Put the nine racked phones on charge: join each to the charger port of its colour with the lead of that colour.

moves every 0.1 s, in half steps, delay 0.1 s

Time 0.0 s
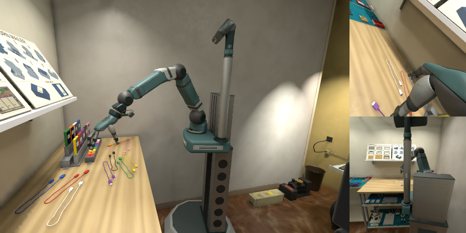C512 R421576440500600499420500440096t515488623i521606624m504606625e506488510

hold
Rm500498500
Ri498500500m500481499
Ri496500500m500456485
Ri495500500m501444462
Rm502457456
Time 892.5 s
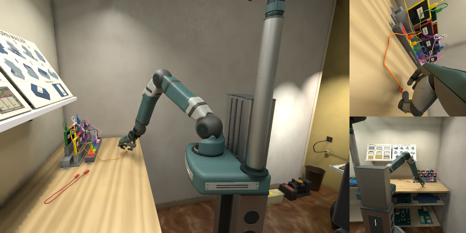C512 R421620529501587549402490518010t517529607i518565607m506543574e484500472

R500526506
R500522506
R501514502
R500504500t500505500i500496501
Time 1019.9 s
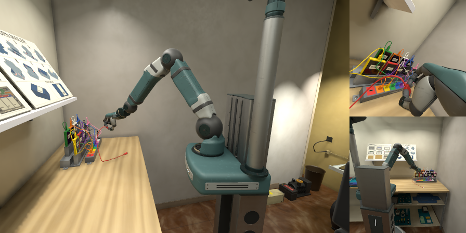C512 R400578505464593509428466561004t518533606i519560607m506545563e497478451

R482560489466526538500
R481558491465526536500
R480554496463524537500
R476552497463522537500
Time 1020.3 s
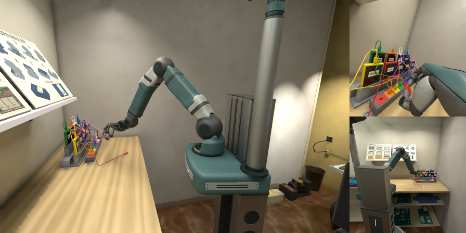C512 R395591502441581496451468581004t518533606i519560607m506545563e488486456

R474552498464520539500
R473550500464520539500
R473548500463518537500
R470544499465514534500
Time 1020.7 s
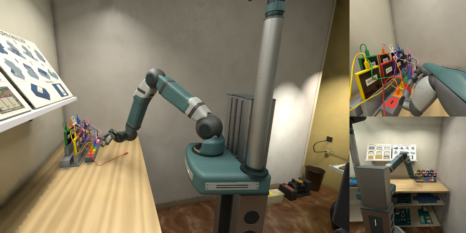C512 R388601501420558487472482594004t518533606i519560607m506545563e478499461

R465540496471510528500
R458534494478506522500
R455524495487500512500
R456514495495498504500
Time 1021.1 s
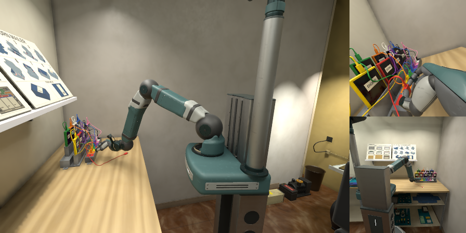C512 R378609500409538482480497598004t518533606i519560607m506545563e469514462

R460510494498496501500
R467508494
R480504498
hold
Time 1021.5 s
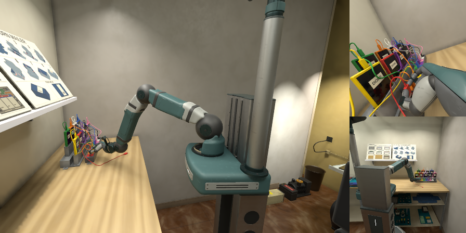C512 R371610499410538480478498597004t518533606i519560607m506545563e466518461

hold
hold
hold
hold
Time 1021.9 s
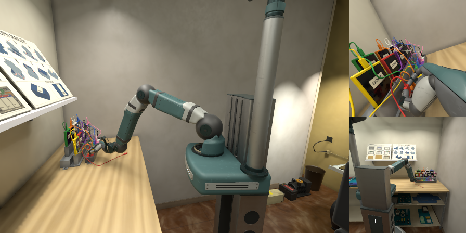C512 R371610499410538480478498597004t518533606i519560607m506545563e466518461

hold
R499500498
hold
R500502500503500501500t501511495i502489494
R501506502509498501500i502488493
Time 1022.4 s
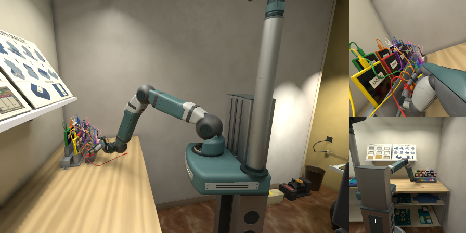C512 R371610498410538480477498597004t518533606i519560607m506545563e466518461

R503510501513498500500t501513494
hold
hold
hold
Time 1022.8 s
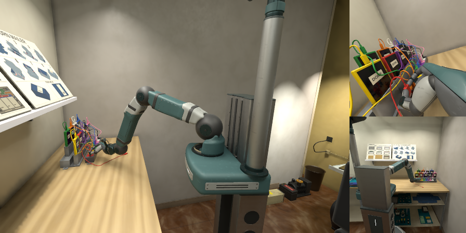C512 R371612499410539481476492597004t518533607i518560607m506545563e466520462

R500500500500500500500
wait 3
R497500499
R497502499t501514493i503487492
R500506500
R500506500
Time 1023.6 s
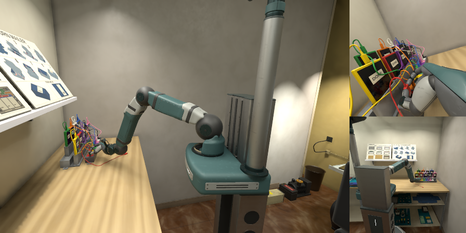C512 R371612499410539481476492597003t518534606i524560607m506545563e466521462

R500506500t502512494i495489493
R500506500t503507497i492494496
R500506500t504505498i493494497
R500512500t504506498i497491495
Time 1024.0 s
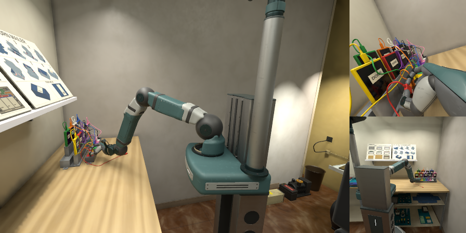C512 R371613499410538481476491597003t518534606i520560608m506545563e465522462

R499514498t502508497
R499516498t501510495i501490494
Rt500512494i501489494
R502516499t501514493i502488493
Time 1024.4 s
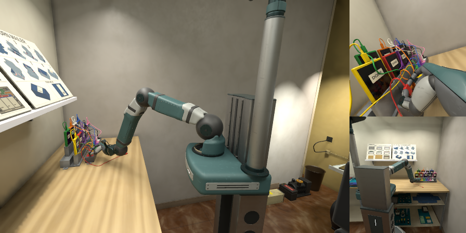C512 R371613499410538481476490597004t519533606i519559607m506545563e465522462

R500516500
R496514501
R496510499i500488492
R494510495
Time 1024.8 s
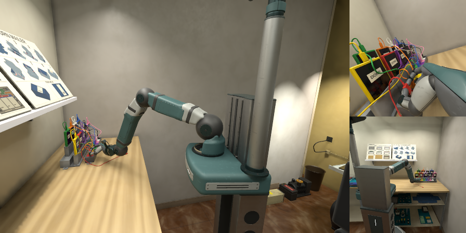C512 R371613499410539481476491597003t521534605i522559607m506545563e465522462

R497512497
R497512499
R499512498
hold
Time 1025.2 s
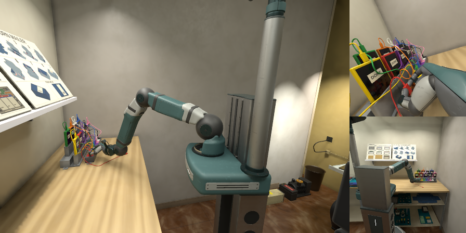C512 R371613499410538481476491597003t521534606i518559607m506545563e465522462

hold
Rt498513495
hold
hold
R499504498
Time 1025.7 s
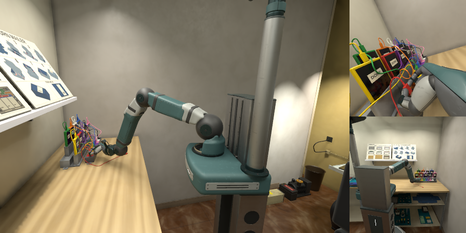C512 R371613499410538481476491597003t521534606i518559607m506545563e465522462

R498496501
R494496500
R491496499
hold
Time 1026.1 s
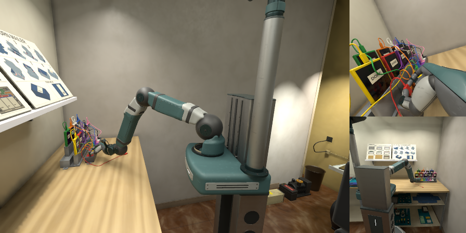C512 R371612499410539481476492597003t519534606i518559607m506545563e465521462

hold
R496502499
hold
hold
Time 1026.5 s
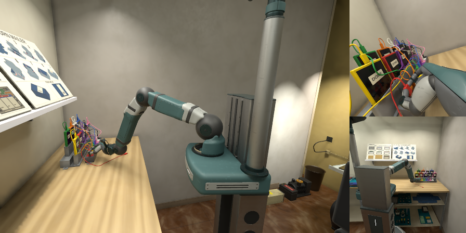C512 R370612499410539481476492597003t519534606i518559607m506545563e465521462

hold
hold
R497502497502500506500
R499502496502500512500
R499502496500500515500
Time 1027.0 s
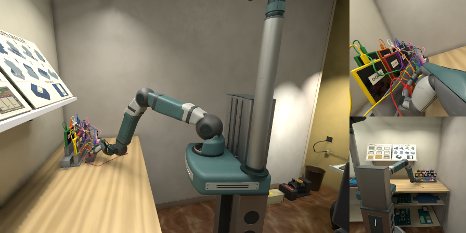C512 R370612499408535482477490597003t519534606i518559607m506545563e465523462

R499500496501500516500
R499500498503500516500
R501502497502500514500t499511495i502489493
R502500499501500510500
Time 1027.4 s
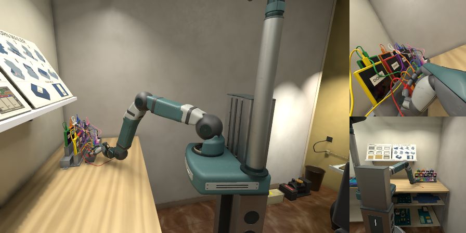C512 R370612499405526482478486597003t519534606i518559607m506545563e464527462

hold
hold
hold
hold
hold
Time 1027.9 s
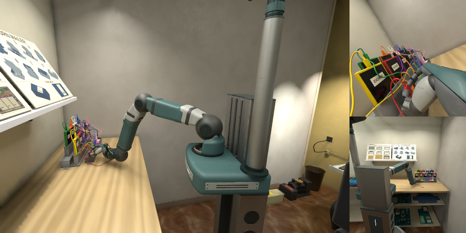C512 R370612499404523483479485597003t518534606i518560607m506545563e463529463

hold
R499502498
Rt499510496
R499502498
R501502497t499509496
Rt500509496i502489493
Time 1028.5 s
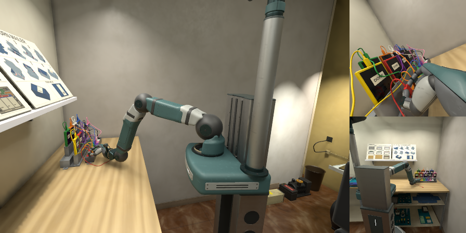C512 R370612498404523482479485597003t517534606i518560607m506545563e463529463

R501502497
R502502499
hold
R500502500
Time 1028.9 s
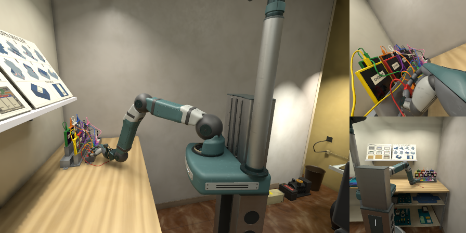C512 R370612498404523482479485597003t517534606i518560607m506545563e463529462

hold
hold
R500502500
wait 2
Rt501511495i503488492
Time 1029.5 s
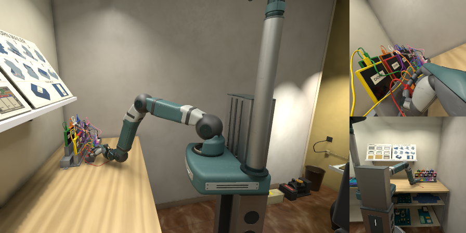C512 R370613498404523482478485597003t517534606i518560607m506545563e463529462

hold
hold
Ri500489493
hold
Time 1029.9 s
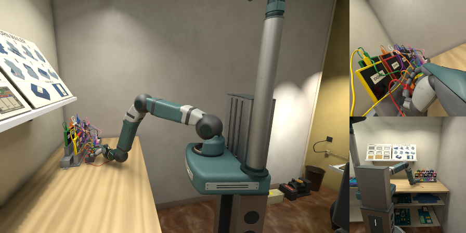C512 R370613498404523482478485597003t517534606i522559607m506545563e463529462

hold
R500502500
hold
hold
